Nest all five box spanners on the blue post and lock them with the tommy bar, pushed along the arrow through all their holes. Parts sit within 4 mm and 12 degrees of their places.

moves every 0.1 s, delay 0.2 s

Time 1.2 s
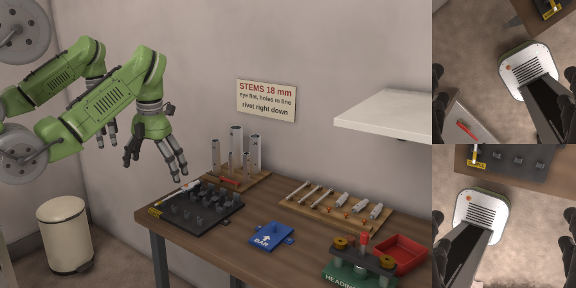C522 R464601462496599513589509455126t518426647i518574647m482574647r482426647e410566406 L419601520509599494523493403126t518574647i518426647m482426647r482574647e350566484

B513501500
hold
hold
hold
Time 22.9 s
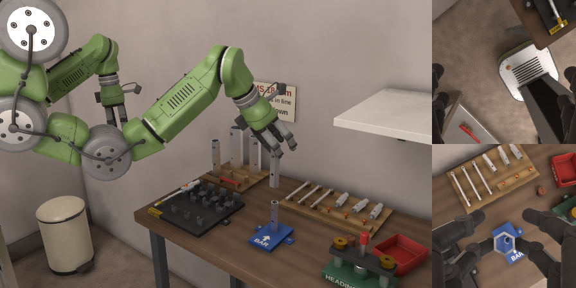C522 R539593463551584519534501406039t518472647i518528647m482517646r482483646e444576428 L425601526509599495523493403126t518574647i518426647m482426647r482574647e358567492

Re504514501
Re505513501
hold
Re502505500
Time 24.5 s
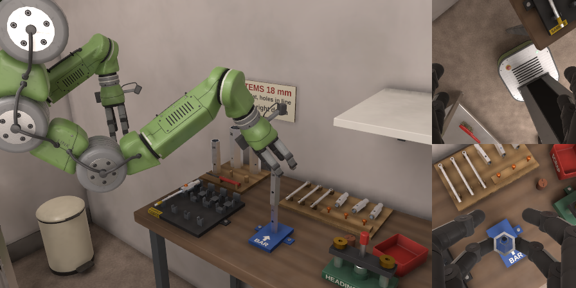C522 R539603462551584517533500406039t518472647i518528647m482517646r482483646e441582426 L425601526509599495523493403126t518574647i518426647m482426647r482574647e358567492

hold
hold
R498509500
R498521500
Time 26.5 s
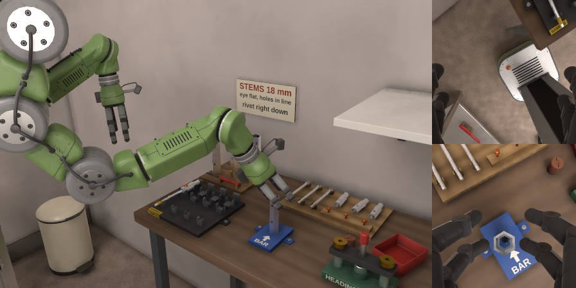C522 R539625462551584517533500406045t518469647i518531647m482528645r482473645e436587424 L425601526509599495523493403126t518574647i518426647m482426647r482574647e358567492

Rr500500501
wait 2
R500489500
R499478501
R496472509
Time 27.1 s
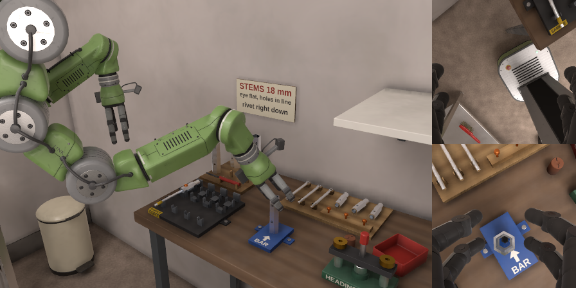C522 R539625462551584517533500406045t518469647i518531647m482531646r482469647e436587424 L425601526509599495523493403126t518574647i518426647m482426647r482574647e358567492

R491474519500499500500
R486477534500496500500
R481481545500495500500
R478485553500494500500
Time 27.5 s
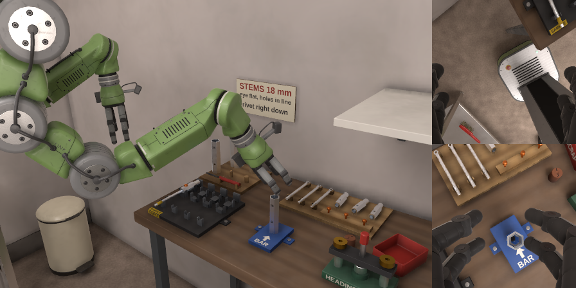C522 R537615467551584518534500406045t518469647i518531647m482531646r482469647e437585426 L425601526509599495523493403126t518574647i518426647m482426647r482574647e358567492

R477489555501493500500
R477493555501493500500
R478494554501493500500
R478495555500493500500
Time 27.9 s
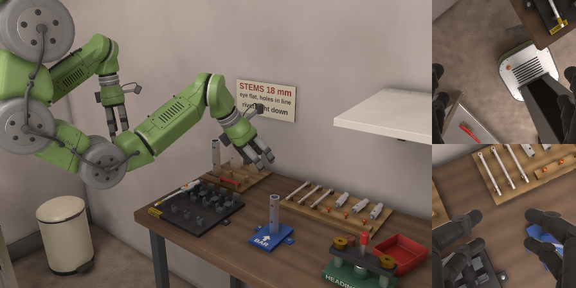C522 R528610489550584522542499409045t518469647i518531647m482531646r482469647e439583430 L425601526509599495523493403126t518574647i518426647m482426647r482574647e358567492

R477496554500493500500
R477497555501493500500
R477498555501493500500
R477500555501493500500
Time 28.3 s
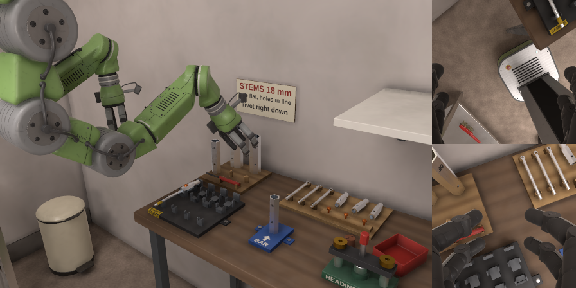C522 R518608512548584526550499413045t518469647i518531647m482531646r482469647e441580439 L425601526509599495523493403126t518574647i518426647m482426647r482574647e358567492

R477501554501493500500
R477501554501493500500
R478502553501493500500
R480504549501495500500
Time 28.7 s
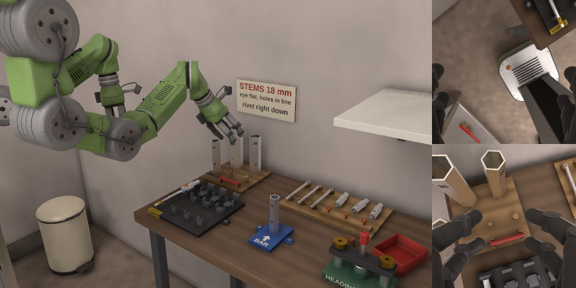C522 R509608535545584531558499418045t518469647i518531647m482531646r482469647e443577450 L425601526509599495523493403126t518574647i518426647m482426647r482574647e358567492

R483506541501496500500
R488508527
R494509513
R498507503
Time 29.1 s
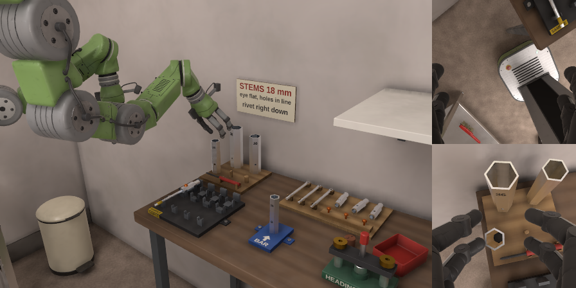C522 R501610554543584534563499423045t518469647i518531647m482531646r482469647e443572462 L425601526509599495523493403126t518574647i518426647m482426647r482574647e358567492

R499502499
hold
Re501507503
Re502507503
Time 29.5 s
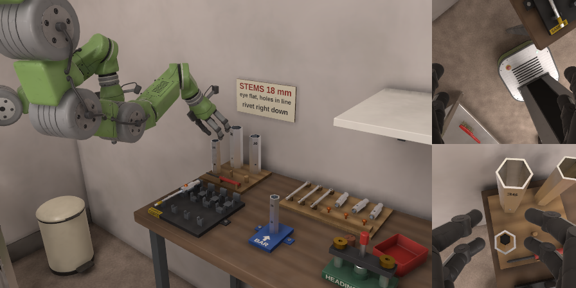C522 R500613556543583535563500423045t518469647i518531647m482531646r482469647e443572464 L425601526509599495523493403126t518574647i518426647m482426647r482574647e357567492

hold
hold
R500505499500500500500
R500512498
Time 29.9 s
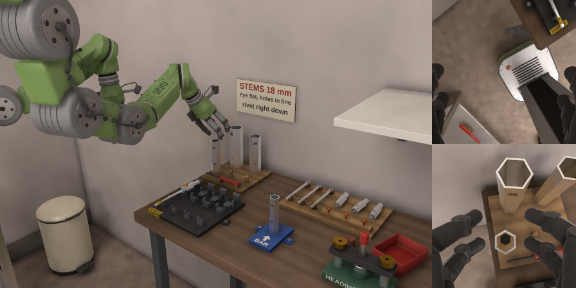C522 R500613556543584535563500423045t518469647i518531647m482531646r482469647e443573464 L425601526509599495523493403126t518574647i518426647m482426647r482574647e358567492

R500516498
R500516499
R500513499
R500509499
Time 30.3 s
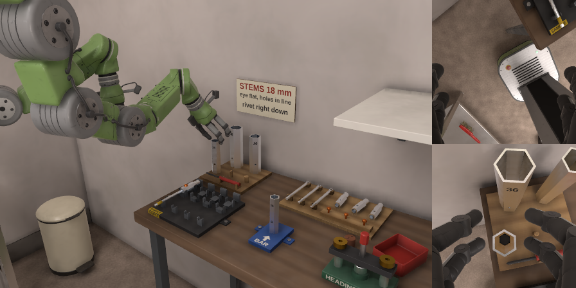C522 R500618556543584535563500423045t518469647i518531647m482531646r482469647e443574464 L425601526509599495523493403126t518574647i518426647m482426647r482574647e358567492

R500505498
hold
R499499499
hold
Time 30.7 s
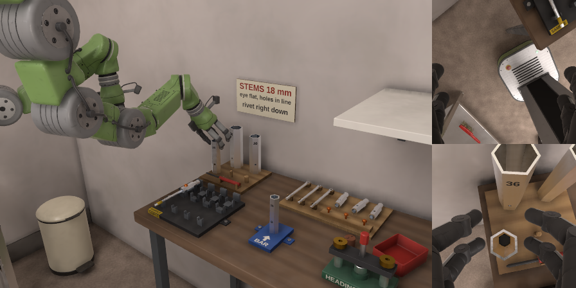C522 R500622556543584535563500423045t518469647i518531647m482531646r482469647e443575464 L425601526509599495523493403126t518574647i518426647m482426647r482574647e358567492

Rm500492500r500510500
Rm500491501r500511499
Rm500488499r500513498
Rm500488498r500513497
Rm500487497r500512497
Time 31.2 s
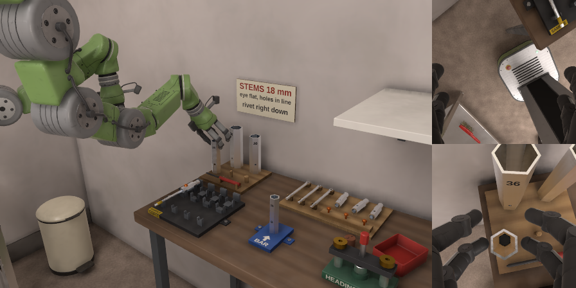C522 R500621556543584535563500423045t518469647i518531647m482526647r482476647e443575464 L425601526509599495523493403126t518574647i518426647m482426647r482574647e358567492

Rm500486495r500513496
Rr500513495
hold
Rr500514495
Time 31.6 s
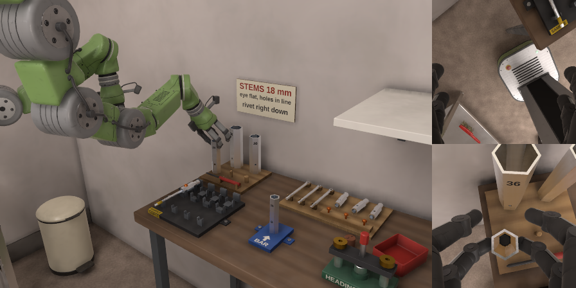C522 R500622556543584535563500423045t518469647i518531647m482521646r482480646e443575464 L425601526509599495523493403126t518574647i518426647m482426647r482574647e358567492

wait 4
R500499498
hold
hold
hold
R500495499
R500491499
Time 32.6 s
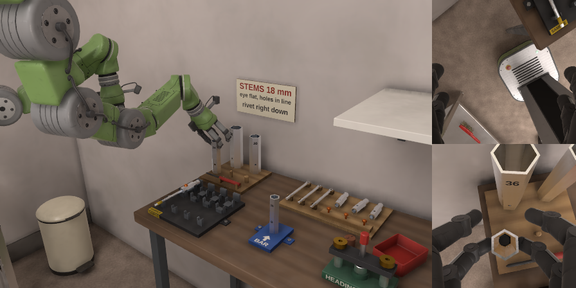C522 R500622556543584535563500423045t518469647i518531647m482521646r482481646e443576463 L425601526509599495523493403126t518574647i518426647m482426647r482574647e358567492

R500485499
R499481499
R499475498
R500472496
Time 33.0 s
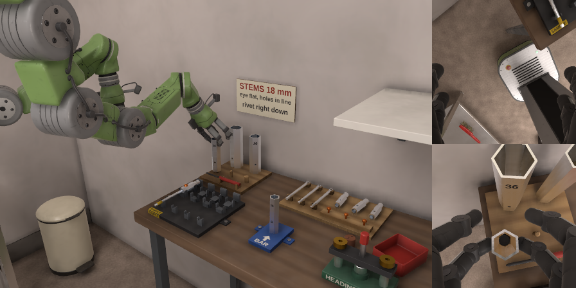C522 R500619556542584535563500423045t518469647i518531647m482521646r482481646e443575464 L425601526509599495523493403126t518574647i518426647m482426647r482574647e358567492

R504472489500501500500
R508475479
R513476467500503500500
R516477457499505500500
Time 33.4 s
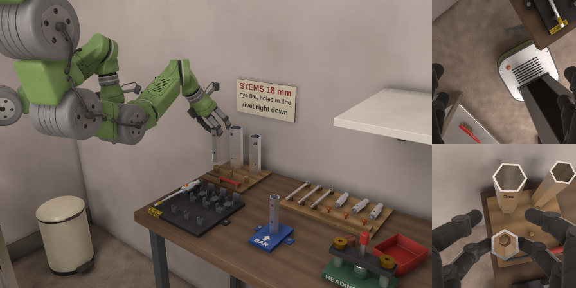C522 R501609554543583535563500423045t518469647i518531647m482521646r482481646e443573463 L425601526509599495523493403126t518574647i518426647m482426647r482574647e357567492

R519479451499506500500
R520481449500506500500
R520484449500506500500
R520485449499507500500
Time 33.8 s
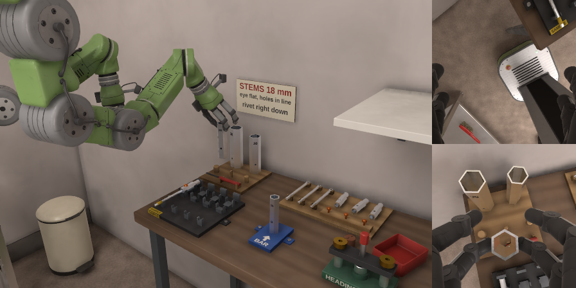C522 R507600539545583532559500419045t518469647i518531647m482521646r482481646e444574455 L425601526509599495523492403126t518574647i518426647m482426647r482574647e358567492

R520486448499507500500
R520487447499507500500
R520489447499506500500
R520489447500506500500
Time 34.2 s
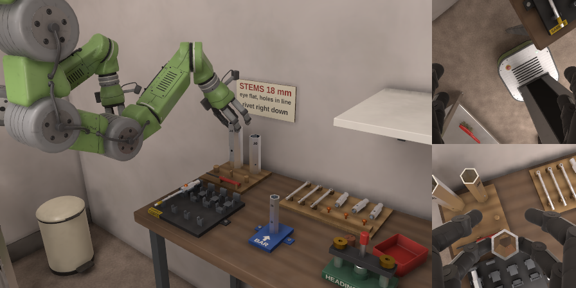C522 R516593518547583528552500414045t518469647i518531647m482521646r482481646e444575445 L425601526509599495523493403126t518574647i518426647m482426647r482574647e358567492

R520490448500506500500
R520491448499507500500
R520491448499507500500
R519492448499507500500
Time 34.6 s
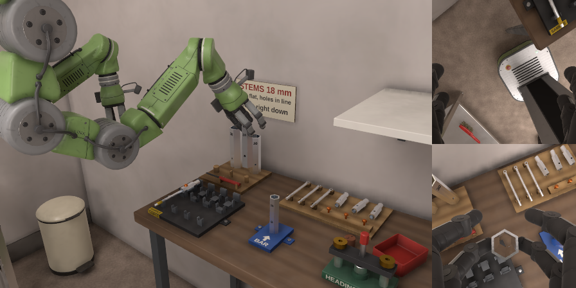C522 R525589496549583525544500410045t518469647i518531647m482521646r482481646e444575437 L425601526509599495523493403126t518574647i518426647m482426647r482574647e358567492

R518493451500506500500
R516496455500505500500
R514497462
R510499471499502500500
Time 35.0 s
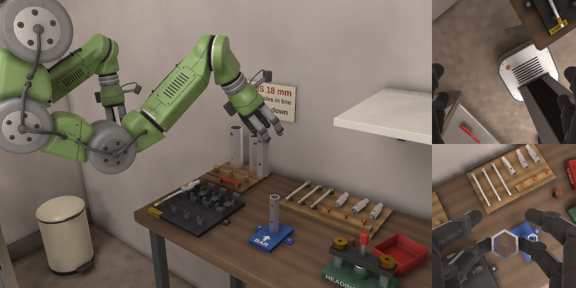C522 R534587476551584520536500407045t518469647i518531647m482521646r482481646e445575431 L425601526509599495523493403126t518574647i518426647m482426647r482574647e358567492

R506503481
R503505489
R500504495
R499500499
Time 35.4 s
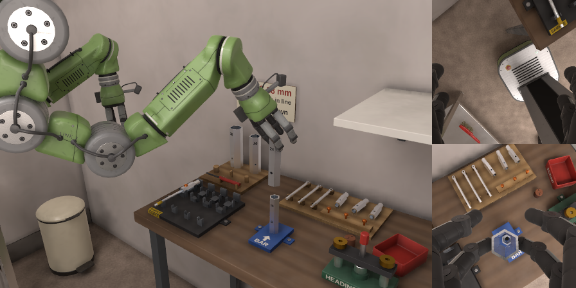C522 R539587463551584518533500406045t518469647i518531647m482521646r482481646e445575428 L425601526509599495523493403126t518574647i518426647m482426647r482574647e358567492

hold
hold
hold
hold
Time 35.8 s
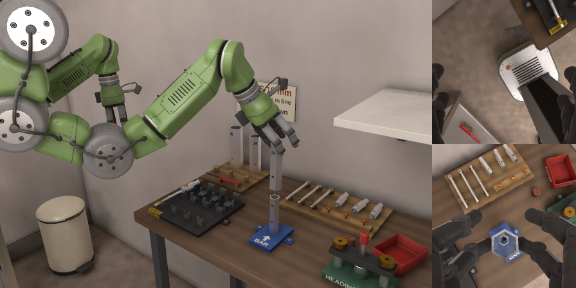C522 R540588462552584518533500406045t518469647i518531647m482521646r482481646e445575428 L425601526509599495523493403126t518574647i518426647m482426647r482574647e358567492

hold
R498499500
hold
hold
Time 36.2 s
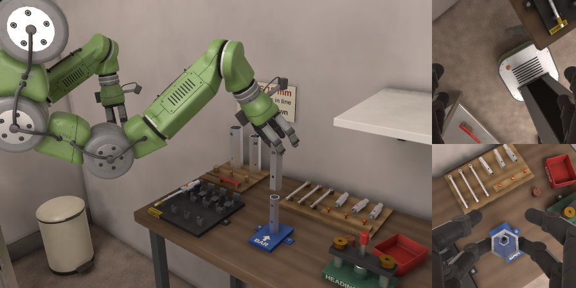C522 R540588462552584518533500406045t518469647i518531647m482521646r482481646e445575428 L425601526509599495523493403126t518574647i518426647m482426647r482574647e358567492

hold
R498504501
R498509501
R498512501
R499512500
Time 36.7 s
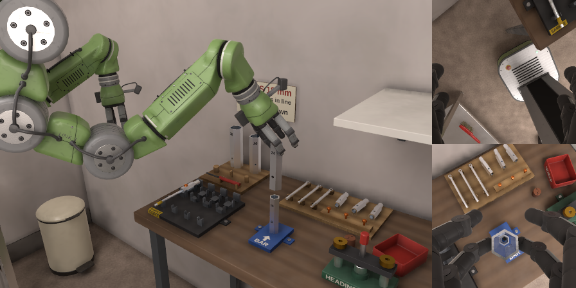C522 R539589462552584518533500406045t518469647i518531647m482521646r482481646e445576428 L425601526509599495523493403126t518574647i518426647m482426647r482574647e358567492

R499510500
R498507500
R498505500
R499505499
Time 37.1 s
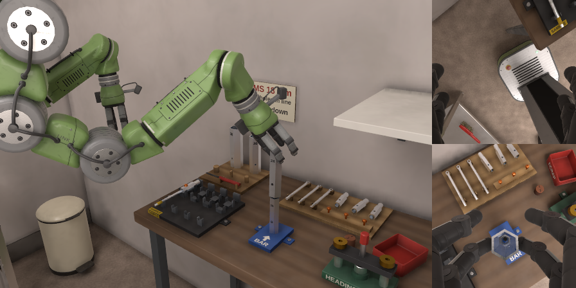C522 R539594463552584518533500406045t518469647i518531647m482521646r482481646e443577427 L425601526509599495523493403126t518574647i518426647m482426647r482574647e358567492

hold
hold
hold
R498507500
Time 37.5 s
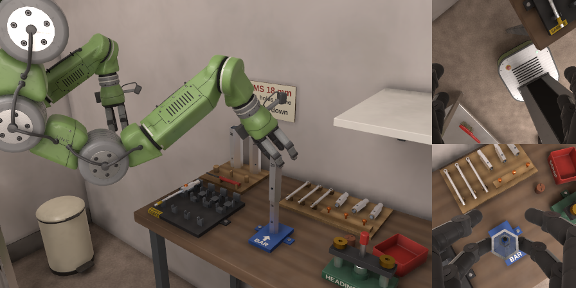C522 R539597463552584518533500406045t518469647i518531647m482521646r482481646e442578427 L425601526509599495523493403126t518574647i518426647m482426647r482574647e358567492

R498517500
R498526500
R498530499
R498533499
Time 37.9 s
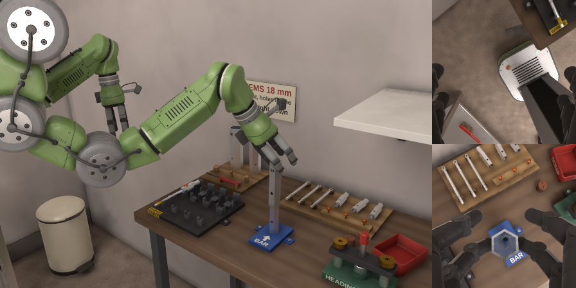C522 R539601463552584518533500406045t518469647i518531647m482521646r482481646e441579426 L425601526509599495523493403126t518574647i518426647m482426647r482574647e358567492

R498533499
R498528499
R498523500
R498515500
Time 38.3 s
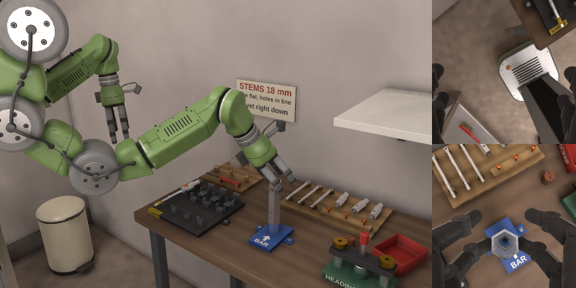C522 R539615463551584518533500406045t518469647i518531647m482521646r482481646e438583425 L425601526509599495523493403126t518574647i518426647m482426647r482574647e358567492

R498509500
R498503499
hold
hold
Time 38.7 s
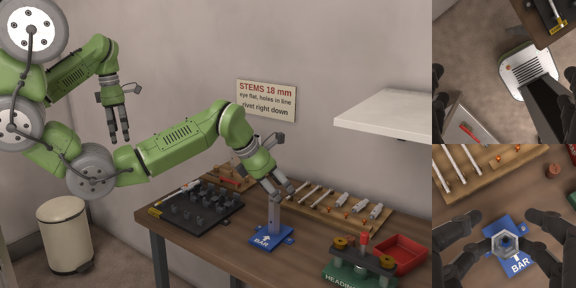C522 R539622463552584518533500406045t518469647i518531647m482521646r482481646e436585424 L425601526509599495523493403126t518574647i518426647m482426647r482574647e358567492

hold
Rt500498500i500502500m500510500r500491500
Rm500509500r500492500
Rm500509499r500492499
R499500500m500510500r500490500
Rm500505501
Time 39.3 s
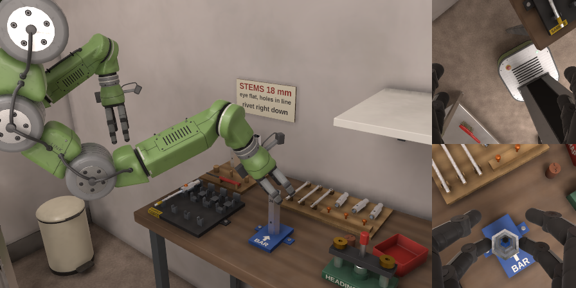C522 R539622463552584518533500406048t518468647i518532647m482526646r482476646e436585424 L425601526509599495523493403126t518574647i518426647m482426647r482574647e358567492

Rm500502501r500495501
Rr500499501
hold
hold
